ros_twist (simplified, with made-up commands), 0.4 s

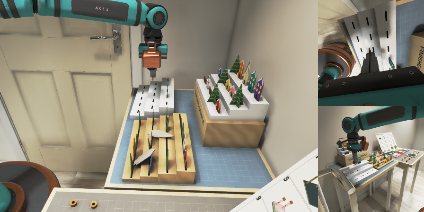R 560 523 128, 0 0 -100, 96 28 0, 1. Camera 837 -243 475, -26 81 -53, 95 32 2

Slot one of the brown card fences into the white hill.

twist: {linear: {x: -0.123, y: 0.122, z: -0.122}, angular: {x: 0.01, y: 0.00, z: -0.02}}
gripper: {position: 0.000}
